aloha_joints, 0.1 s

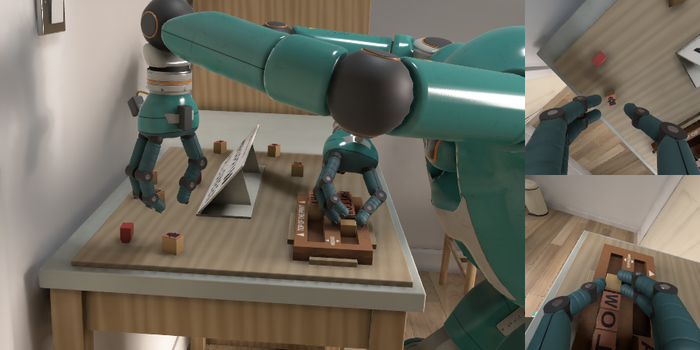R joints 122 43 -85 133 48 -44 129, 338 159 50, 12 76 -64, 97 5 24, 17, tips 0 -18 145, 12 15 146, -12 18 147. L joints 119 60 -68 79 -85 100 -95, 605 197 89, 0 0 -100, -78 -63 -1, 31, tips 0 25 146, 12 -23 146, -12 -23 146. Torso joints 324. Base. Camera 559 1097 382, -9 -96 -28, -100 8 3
[2.071, 1.056, -1.186, 1.381, -1.479, 1.742, -1.653, 0.24, 0.000, 0.025, 0.146, 0.012, -0.023, 0.146, -0.012, -0.023, 0.146, 2.134, 0.745, -1.487, 2.323, 0.829, -0.766, 2.255, 0.13, 0.000, -0.018, 0.145, 0.012, 0.015, 0.146, -0.012, 0.018, 0.147, 0.324, 0.000, 0.000, 0.000]

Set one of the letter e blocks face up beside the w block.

[2.070, 1.056, -1.186, 1.381, -1.479, 1.742, -1.654, 0.25, 0.000, 0.025, 0.146, 0.012, -0.023, 0.146, -0.012, -0.023, 0.146, 2.175, 0.734, -1.496, 2.306, 0.894, -0.771, 2.236, 0.01, 0.000, -0.016, 0.145, 0.012, 0.014, 0.146, -0.012, 0.013, 0.146, 0.324, 0.000, 0.000, 0.000]
